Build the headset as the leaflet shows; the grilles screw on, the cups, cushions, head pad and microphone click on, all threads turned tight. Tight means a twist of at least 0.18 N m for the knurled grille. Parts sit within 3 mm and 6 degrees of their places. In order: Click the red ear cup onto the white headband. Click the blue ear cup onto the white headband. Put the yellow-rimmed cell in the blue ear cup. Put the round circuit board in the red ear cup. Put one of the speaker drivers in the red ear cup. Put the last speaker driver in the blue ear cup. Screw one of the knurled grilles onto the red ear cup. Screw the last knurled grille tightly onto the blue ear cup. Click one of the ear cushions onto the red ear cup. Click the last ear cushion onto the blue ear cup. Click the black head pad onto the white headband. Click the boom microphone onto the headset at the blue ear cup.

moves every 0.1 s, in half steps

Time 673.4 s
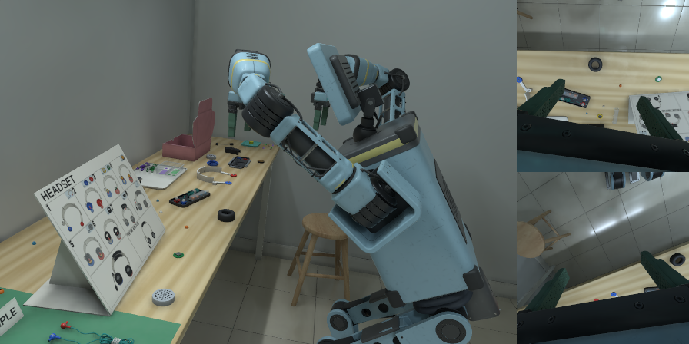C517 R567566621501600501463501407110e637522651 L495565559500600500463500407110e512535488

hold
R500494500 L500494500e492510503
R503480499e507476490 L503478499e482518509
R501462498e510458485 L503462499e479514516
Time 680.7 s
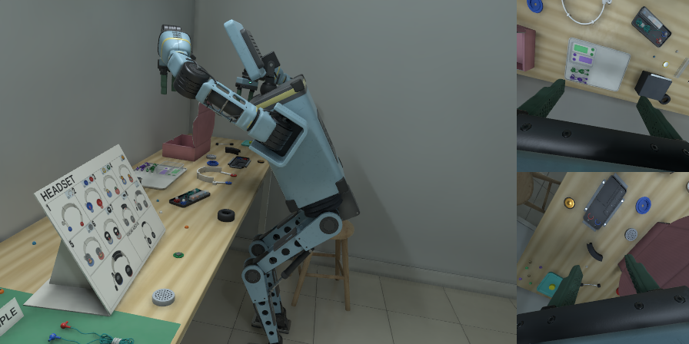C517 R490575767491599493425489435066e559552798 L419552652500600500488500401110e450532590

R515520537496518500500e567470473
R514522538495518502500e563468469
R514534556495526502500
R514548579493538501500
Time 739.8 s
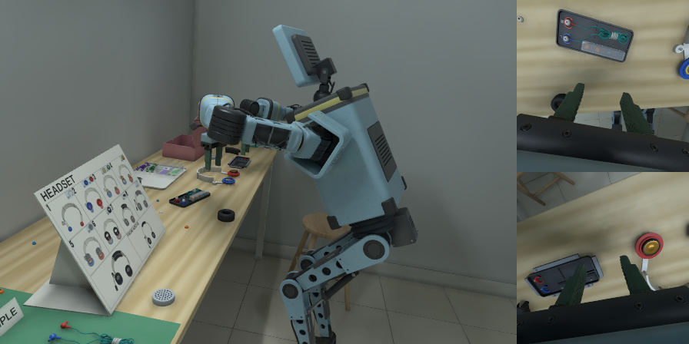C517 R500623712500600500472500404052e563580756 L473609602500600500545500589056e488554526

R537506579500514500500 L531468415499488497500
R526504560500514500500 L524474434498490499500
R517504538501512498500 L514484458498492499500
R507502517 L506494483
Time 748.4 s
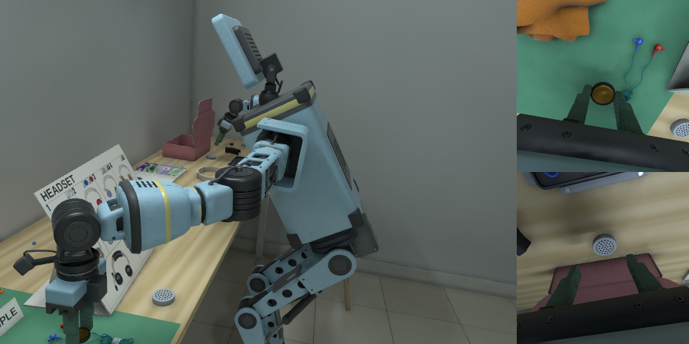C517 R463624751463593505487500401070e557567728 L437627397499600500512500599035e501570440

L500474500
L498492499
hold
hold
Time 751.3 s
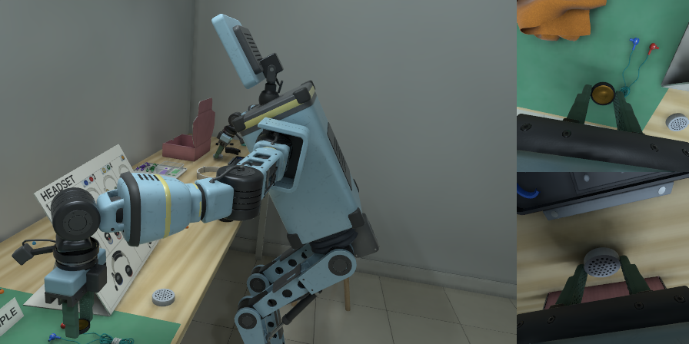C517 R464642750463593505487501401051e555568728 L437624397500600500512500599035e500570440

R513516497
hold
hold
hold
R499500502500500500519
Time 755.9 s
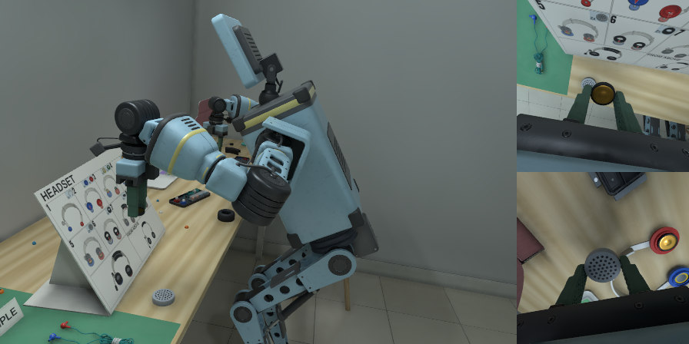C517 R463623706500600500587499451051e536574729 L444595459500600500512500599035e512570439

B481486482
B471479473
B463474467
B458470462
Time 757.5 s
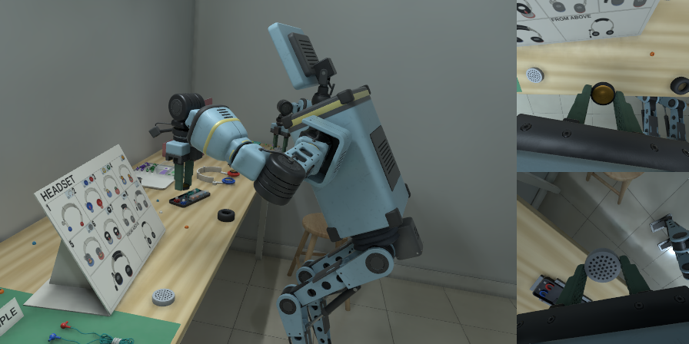C517 R542623740500600500572500431051e618574744 L462594505500600500537500593035e523570469

hold
hold
L504504524500504500500
L510510552500508500500
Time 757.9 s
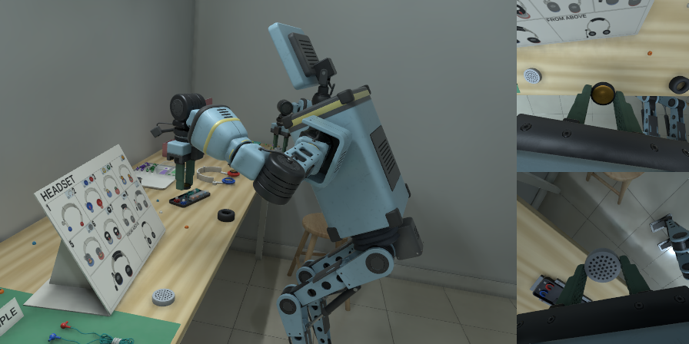C517 R542623740500600500572500431051e618574744 L462595508500600500538500592035e523570469

L514516579500510500500
L517520596500510500500
L519520606500510500500
L520520608501510498500
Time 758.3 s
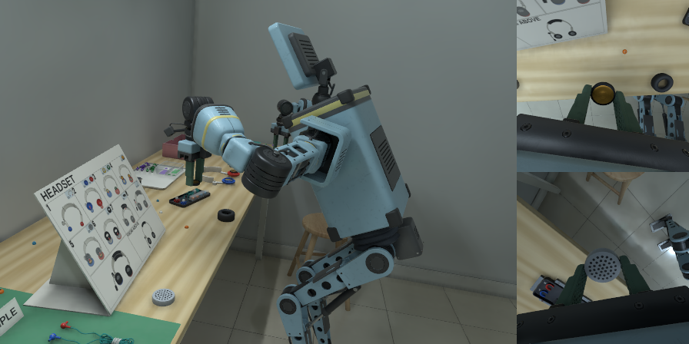C517 R542623740500600500572500431051e618574744 L466599529499600499545501589035e515568472

L520522608501510498500
L517522609503510499500
L519522610502510501500
Re502500501 L520522608500510500500e428484556
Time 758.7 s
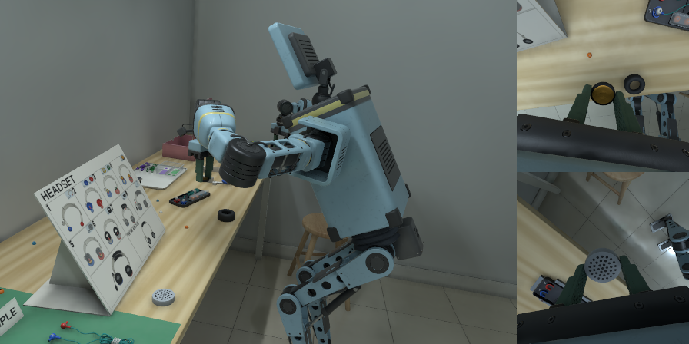C517 R542623740500600500572500431051e618574744 L471604553500600499552501585035e500567481

L520522608500510500500
L518520607502510501500
L518522607503510499500
L518520607501510498500
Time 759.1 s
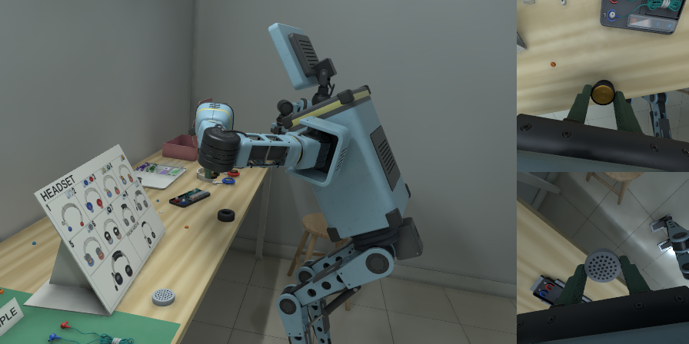C517 R542623740500600500572500431051e618574744 L475609576500600500558500581035e484564498

L518522607500510500500
L520522608502510501500e447496601
L520522608502510501500e455494607
L518520607502510501500
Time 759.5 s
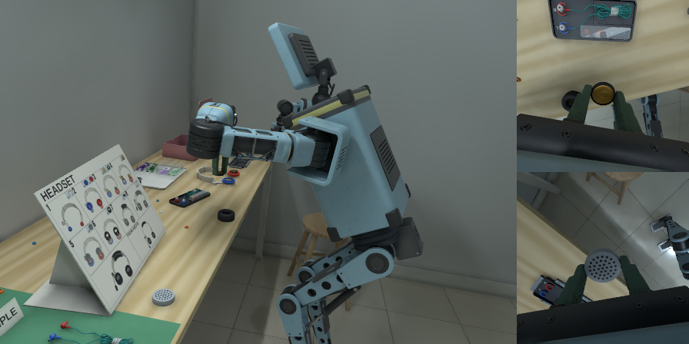C517 R542623740500600500572500431051e618574744 L479614600500600500564500576035e472563520

L518522607500510500500
L518522607500510500500
L520522608502510501500
L520522608502510501500e497508610
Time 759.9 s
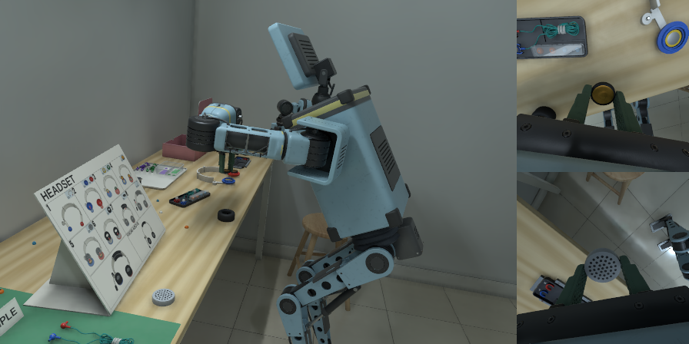C517 R542623740500600500572500431051e618574744 L484618623500600500570500571035e468566545

L518524607500510500500e504506605
L517524605502510501500e512508602
L517532600502510501500
L516538593502510501500
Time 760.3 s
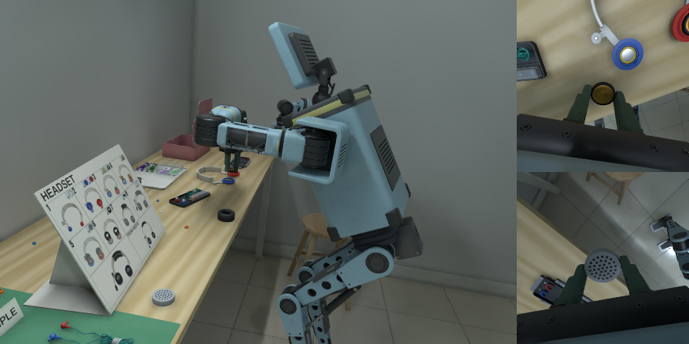C517 R542623740500600500572500431051e618574744 L488625646500600499575500566035e470568568

L512540571502510501500
L507534548502510501500
L502520523
hold
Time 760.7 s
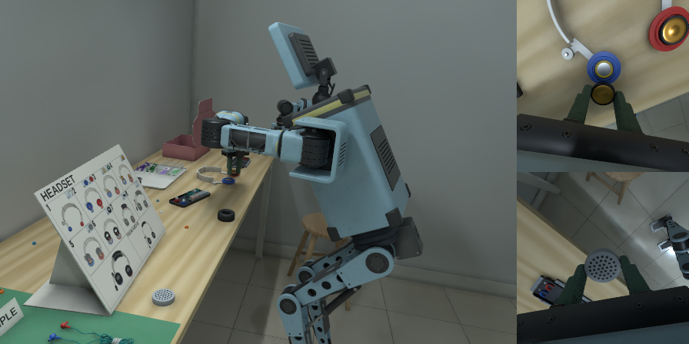C517 R542623740500600500572500431051e618574744 L489630655500600500579500562035e474572579

L500500500
hold
L497502501
L488510510
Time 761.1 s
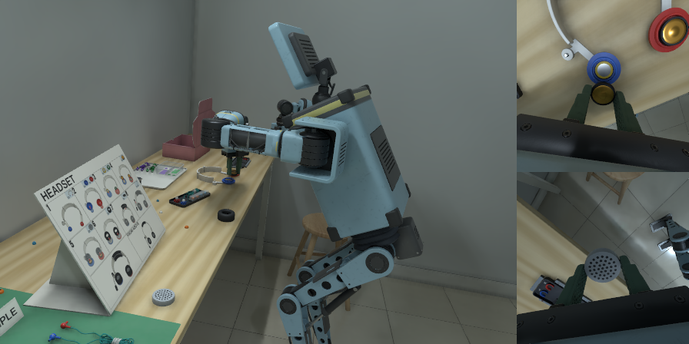C517 R542623740500600500572500431051e618574744 L489631655500600500578500562035e474572579

L479520519
L479524519
L482524513
L489520508
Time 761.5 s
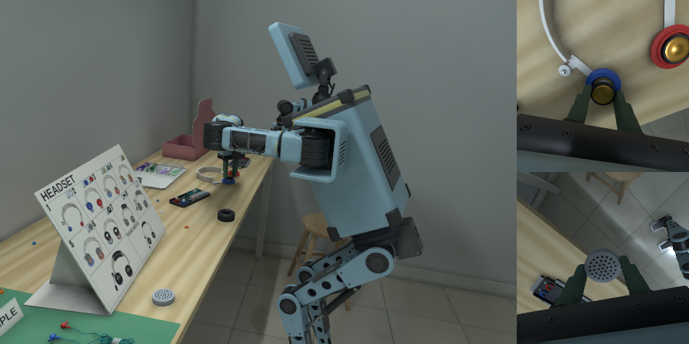C517 R542623740500600500572500431051e618574744 L485636659500600500578500562035e475575582

L496516504
L499512502
L500508500
L500504500
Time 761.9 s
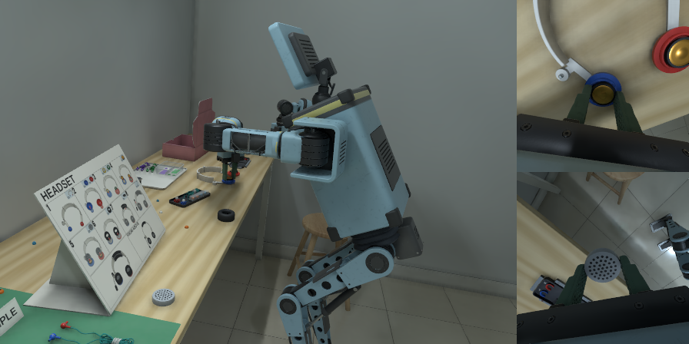C517 R542623740500600500572500431051e618574744 L484638659500600500579500562035e476576583

hold
hold
L498502499
hold
hold
L498502499498500499510
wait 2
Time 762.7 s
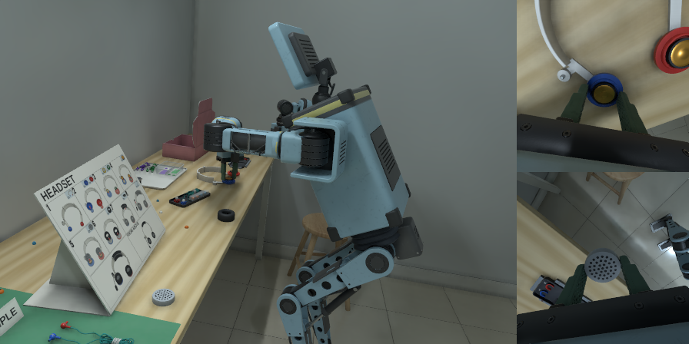C517 R542623740500600500572500431051e618574744 L484638659500600500579500562044e476576583

hold
R497500496500494500500 L502498501
R486500484500470500500 L500486500
R473500469500442500500 L499468502502496501500
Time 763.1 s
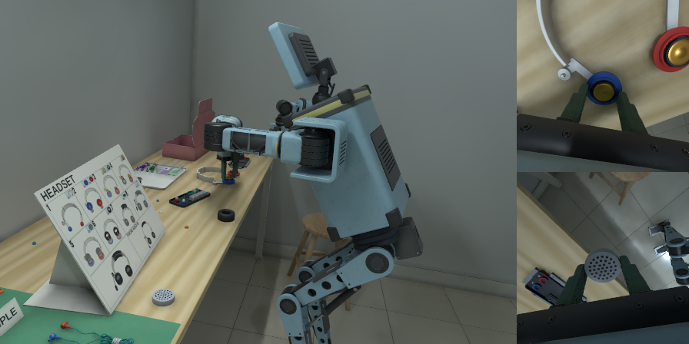C517 R540623738500600500582500443051e617574744 L484636659500600500578500562045e476576583

R458500450502428501500 L496450503504474497500
R445500435502426501500 L490440502504448493500
R438500427500426500500 L468442502504436488500
R435500425500428500500 L445456504502434487500
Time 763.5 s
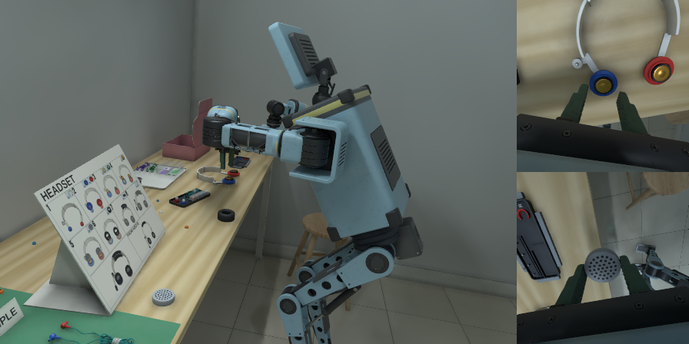C517 R528623724500600500600500495051e603578745 L480624660506600503550494587045e475571581

R435500425500428500500 L428478505501434489500
R436500423499426502500 L422494504501434489500
R437502424499426502500e413508481 L420506503500434487500
R436502426502428501500e411504476 L422508504498436486500
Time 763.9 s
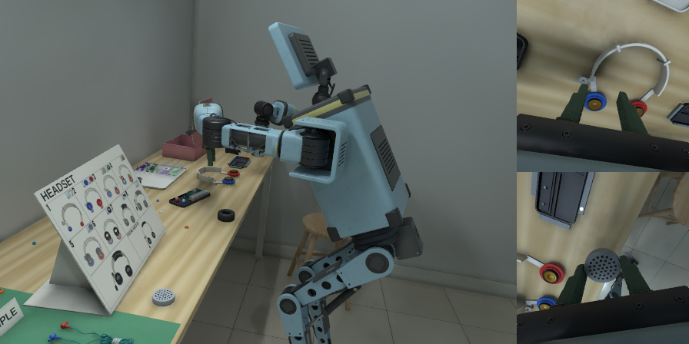C517 R514623708500600500588500548051e584582742 L463623660513599508501492600045e475571581

R436502426502428501500e411508469 L428510505497436487500
R436506426499426502500e415506464 L436508504496436487500
R440514428499426502500 L449508504494436486500
R445522435501426503500 L465504503496442487500
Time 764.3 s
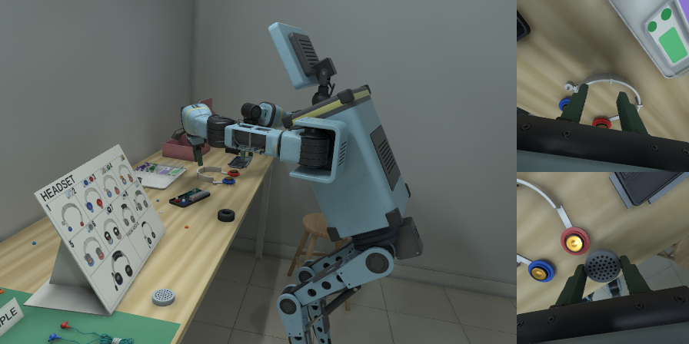C517 R500625692500600500549500587051e565583735 L451625661519597512455498589045e478572587

R458526450501426503500 L481502502497464492500
R472524466500432500500 L493500501499486497500
R486514484500458500500
hold
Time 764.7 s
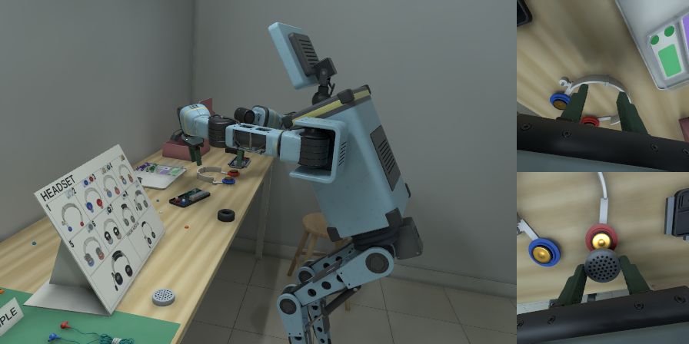C517 R495629686500600500512500599051e557585730 L449625662521597513445500583045e479573589

R500500500
hold
R497502501500500500500 L500504500500502500469
R487512504 L504520502
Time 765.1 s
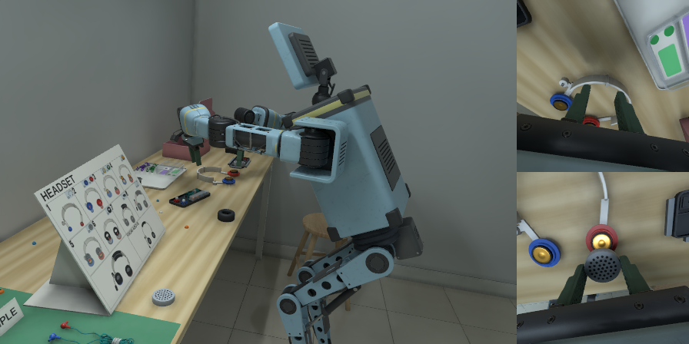C517 R494630686500600500512500599051e557585730 L449625662521597513446500584030e479573589

R476526508 L509538504500500500500
R474532507 L510544507
R478530505 L508542506
R487526503 L509532504
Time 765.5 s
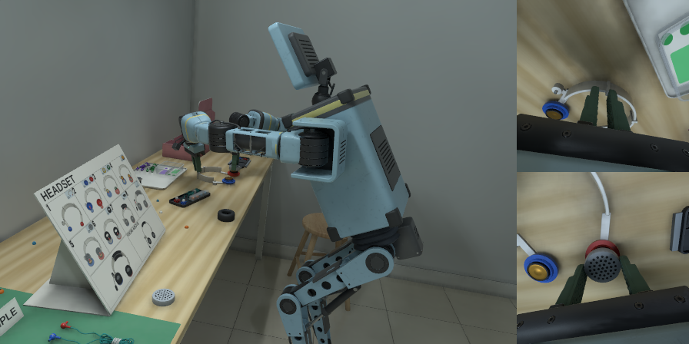C517 R489636688500600500512500599051e555588727 L451634663521597513445500584014e479577590

R495520502 L507524504
R498516499 L504516502
R498514499 L504512502
R500514500 L502514501
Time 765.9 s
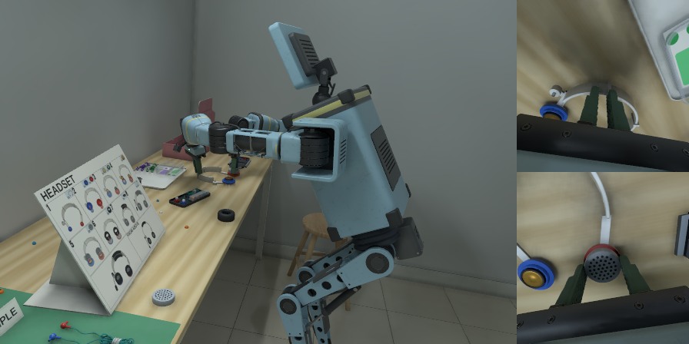C517 R489639688500600501512499599051e554589727 L452636663520597514445500584013e480579589

R498510499497508501500
R498510499497546501500e502504501
R500510500498588499500
R500510500498610499500
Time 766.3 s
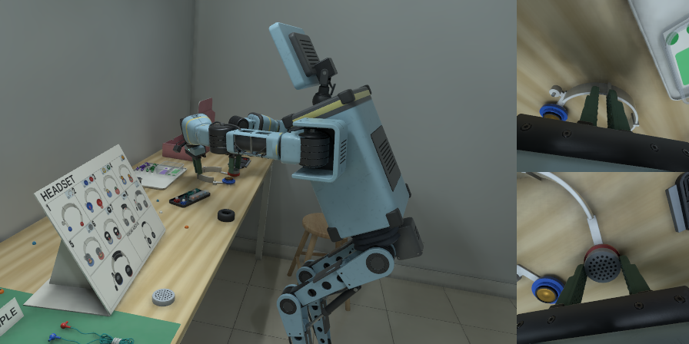C517 R489640688500600501552499586051e554590727 L452636663520597514445499584013e480579589

R500510500497614501500
R499510502496616500500
R499510502496616500500e504516497
R500510500498614499500e502514496
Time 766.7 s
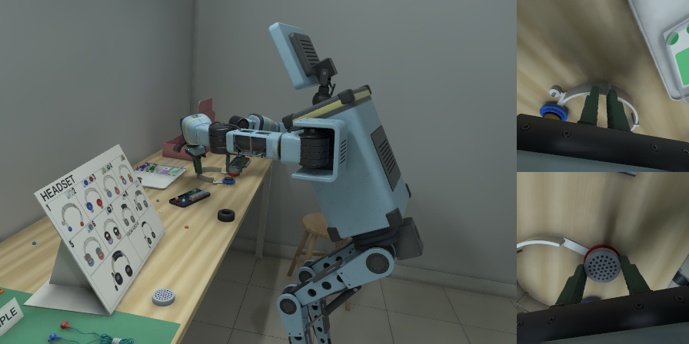C517 R489640688499600500598501518051e555593726 L452636663520597514445499584013e479579589

R500510500499614497500e503518495
R502510501496614498500e503520495
R502512501496614498500
R502512501498614499500
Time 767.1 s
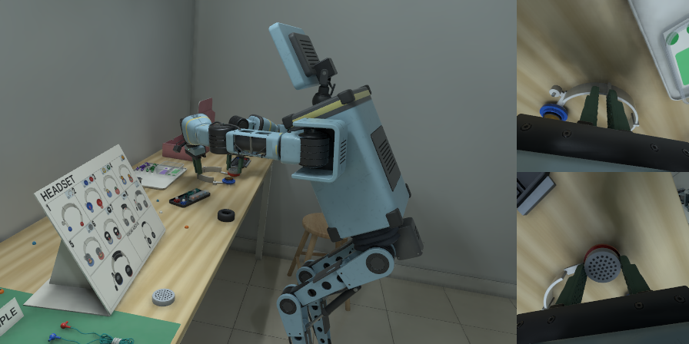C517 R489640687500600500580500439051e555596725 L452636663520597514445499584014e479579589

R502512501499614497500
R501512503498616499500
R501512503498616499500
R501512503496616498500e504520493
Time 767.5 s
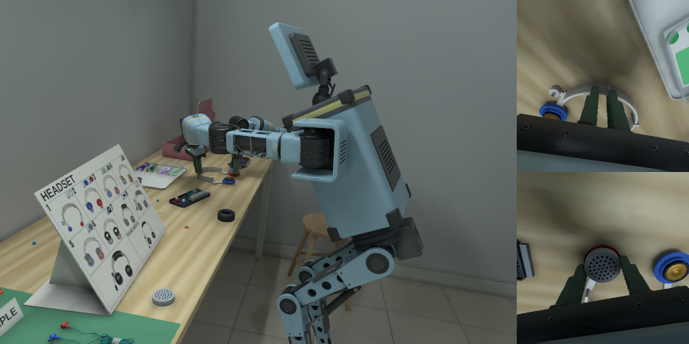C517 R489640688499600501509501400051e555601723 L452636663520597514445499584013e479579589

R502512501496616498500
R502512501496616498500
R502512501495618497500
R500512500494618499500
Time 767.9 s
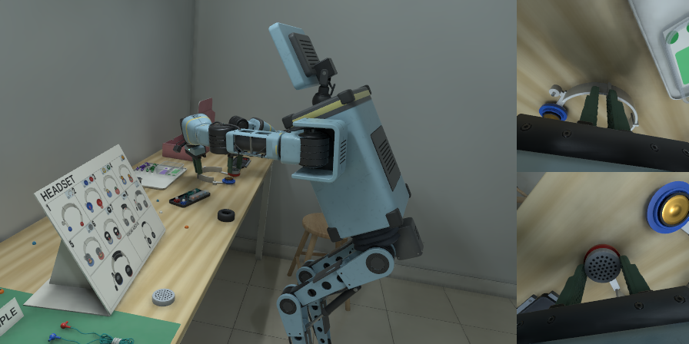C517 R489640688500600501425500433051e555607719 L452636663520597514445499584014e479579589

R499510502496618500500
R499510502498620499500e503526486
R499510502498620499500e504524484
R499510502497620501500e505530480
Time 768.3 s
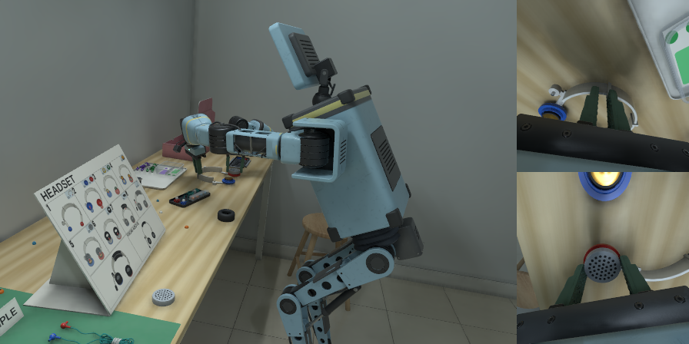C517 R489640687501600500400501500051e555610717 L452636664520597514445499584014e479579589

R496510503497620501500e504532478
R496510503499620502490e504524484
R496508503499612502490e504512493
R496506504499574502490e502504501
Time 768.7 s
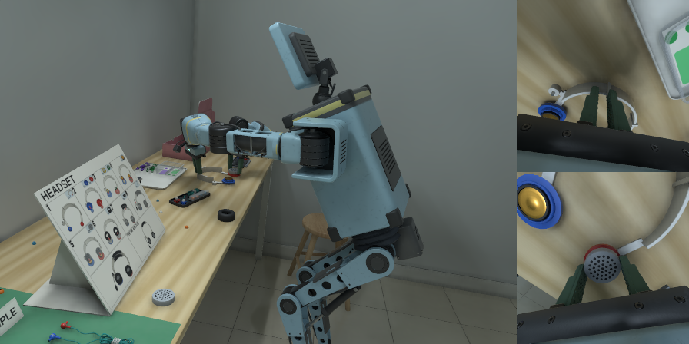C517 R489640687501600500428501569050e555614714 L452636664520597514445499584014e480579590

R494502504
hold
hold
hold
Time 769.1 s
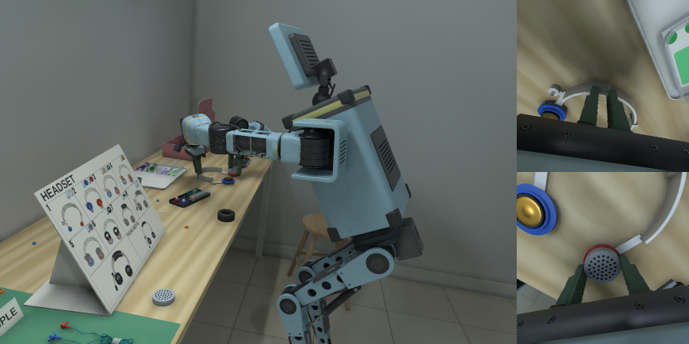C517 R489640687501600500432501573050e555614714 L451636664520597514445499584014e479579589

hold
hold
hold
R496500504499506502510
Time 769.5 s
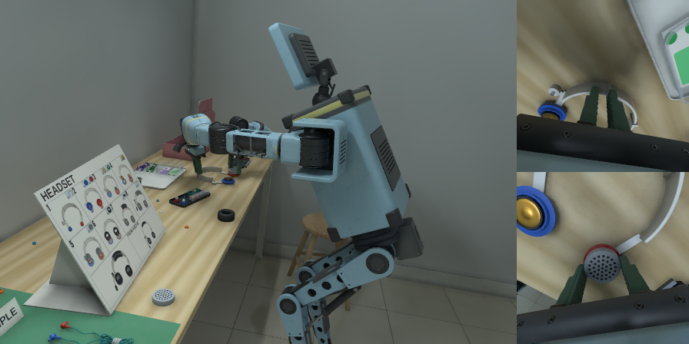C517 R489640687501600500433501574050e555614714 L451636664520597514445499583014e479579589

hold
hold
hold
R500502500500500500500
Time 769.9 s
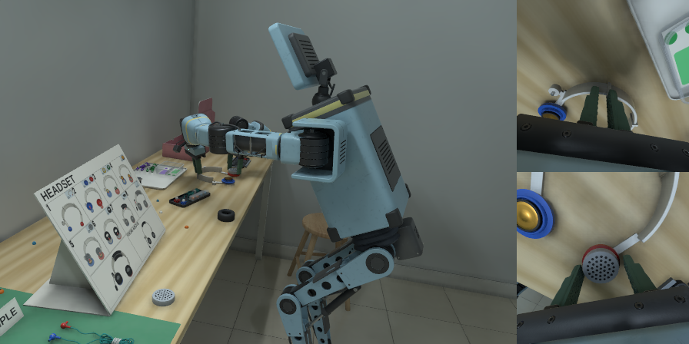C517 R489640688500600499434500575060e555614714 L451636664520597514445499584014e479579589

R498500499502470501500e500470522 L504512497
R498500499502426501500e500430549 L504510497
R500498500502398501500e500416554 L504508497
R503500499500390500500e499434538
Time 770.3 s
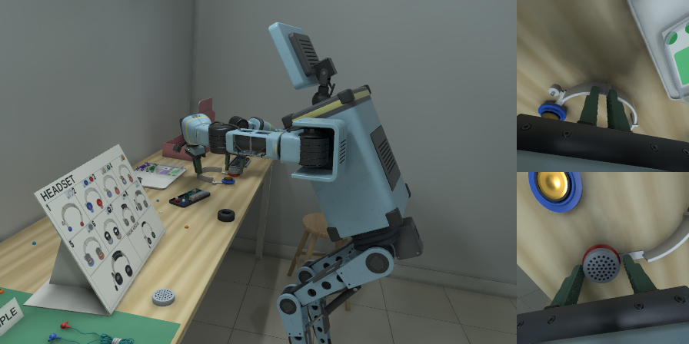C517 R489640688500600501404499528060e555603722 L451636664520597514445499584014e479579589

R501500498500388500500
R500500500500388500500
R500500500500388500500e498478508
R500500500500388500500
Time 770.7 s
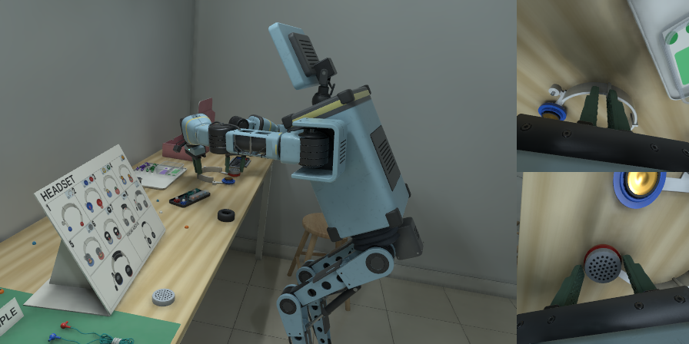C517 R489640687500600500415500448060e555596725 L452636664520597514445499584014e479579589

R500500500502388501500
R498500499502388501500
R498500499500388500500
R500500500500388500500e499480506
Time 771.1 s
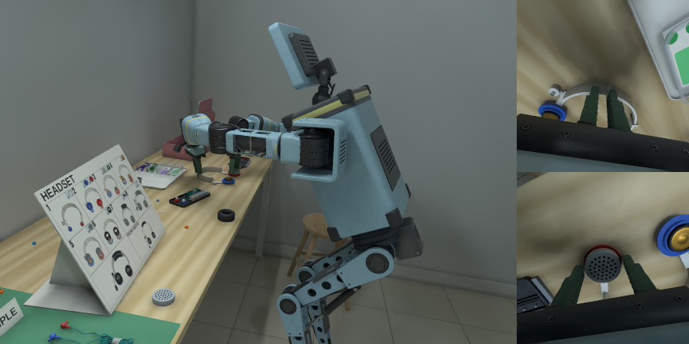C517 R489640687500600500481500402060e555593726 L452636664520597514445499584014e479579589

R500500500502386501500
R500500500502386501500
R501502498500388500500
R498500499500388500500
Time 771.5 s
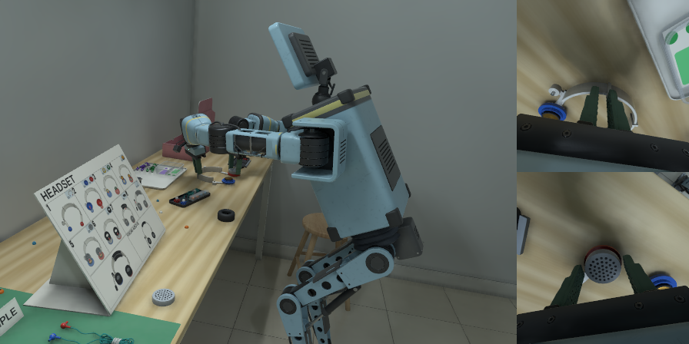C517 R489640687500600500561500421060e555590727 L452636664520597514445499584014e479579589

R498498499502388501500e496484503
R501500498502388501500
R500500500502388501500
R500500500500388500500e500486504
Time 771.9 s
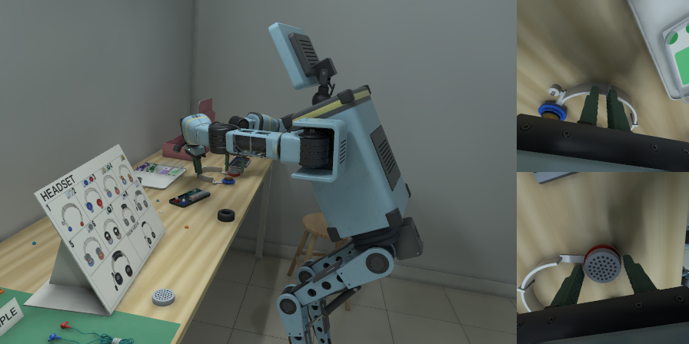C517 R489640687500600500600500493060e554588727 L452636664520597514445499584014e479579589

R500500500500388500500
R500500500500388500500
R498500499499388502500
R500500500501388503500e499488502
